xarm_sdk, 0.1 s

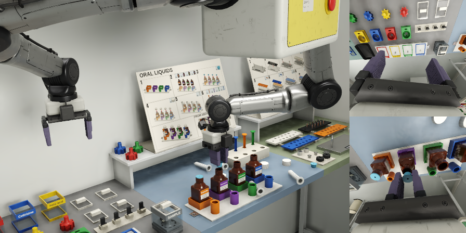R 283 -192 985, 0 0 -100, -21 -98 0, 22. L 472 231 1159, 0 0 -100, -47 -88 0, 94. Base. Camera -389 795 1486, 63 -73 -28, -77 -64 -5
right.set_servo_cartesian([282.8, -191.6, 985.2, -180.0, 0.0, -12.4])
right.set_gripper_position(202)
left.set_servo_cartesian([472.3, 230.6, 1158.7, -179.8, -0.2, -28.1])
left.set_gripper_position(850)
base.move(0.0, 0.0, 0.0)

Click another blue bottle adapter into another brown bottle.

right.set_servo_cartesian([282.0, -192.3, 980.7, -180.0, 0.1, -12.4])
right.set_gripper_position(1)
left.set_servo_cartesian([472.3, 230.7, 1158.4, -179.8, -0.2, -28.1])
